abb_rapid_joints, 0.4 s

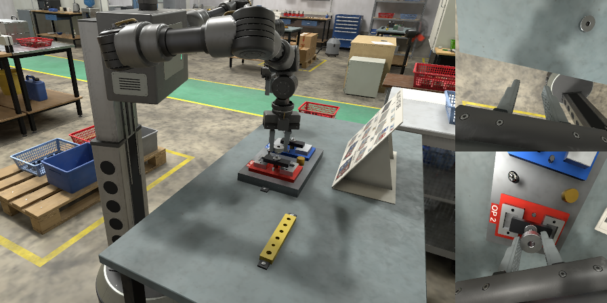R joints 102 15 -115 97 -67 8 -110, 525 -131 967, 0 0 -100, 98 20 0, 35. L joints 117 57 -130 111 -70 8 -58, 460 432 1001, 0 0 -100, -31 -95 0, 40. Torso joints 791. Base. Camera 513 -1127 1422, -14 89 -44, 98 17 3
T_ROB_R: MoveAbsJ [101.7,15.3,-115.3,97.4,-66.9,8.3,-110.2], vmax, fine, tool0;
T_ROB_R: g_MoveTo 34.6;
T_ROB_L: MoveAbsJ [117.2,57.1,-129.7,110.9,-69.6,7.7,-58.1], vmax, fine, tool0;
T_ROB_L: g_MoveTo 40.5;
Set_torso [791.0];
Set_base [0.0,0.0,0.0];

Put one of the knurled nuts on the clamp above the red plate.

T_ROB_R: MoveAbsJ [101.1,14.9,-115.4,97.1,-66.5,7.9,-110.6], vmax, fine, tool0;
T_ROB_R: g_MoveTo 0.4;
